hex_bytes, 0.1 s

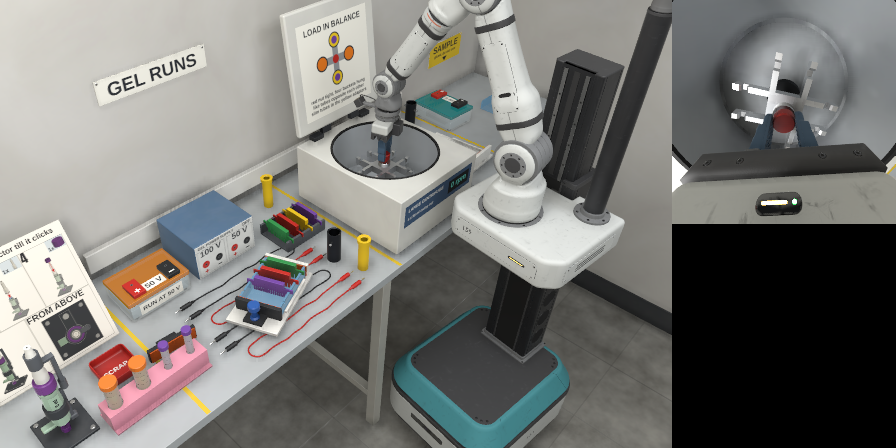R 144 950 1488, 0 100 0, 43 0 90, 30. Base. Camera 1117, 0 63 78, 100 0 0

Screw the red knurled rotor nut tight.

80080080080080080096F800800800
